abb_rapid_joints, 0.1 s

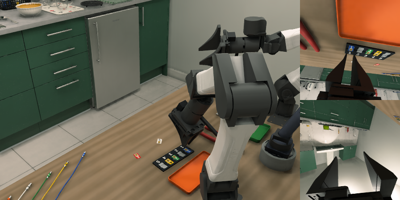R joints 28 -41 151 -14 87 -19, 359 -146 216, 85 51 -8, -51 80 -33, 75. L joints 47 -14 138 32 105 32, 249 129 32, 45 -10 -89, 21 98 0, 18. Camera -110 805 630, 52 -69 -50, -80 -60 0
T_ROB_R: MoveAbsJ [28.5,-41.4,150.7,-14.4,87.4,-19.4], vmax, fine, tool0;
T_ROB_R: g_MoveTo 75.0;
T_ROB_L: MoveAbsJ [47.2,-13.8,138.4,32.4,105.3,32.3], vmax, fine, tool0;
T_ROB_L: g_MoveTo 18.4;

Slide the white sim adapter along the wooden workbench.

T_ROB_L: MoveAbsJ [47.2,-13.8,138.2,32.9,105.3,32.3], vmax, fine, tool0;
T_ROB_L: g_MoveTo 5.1;
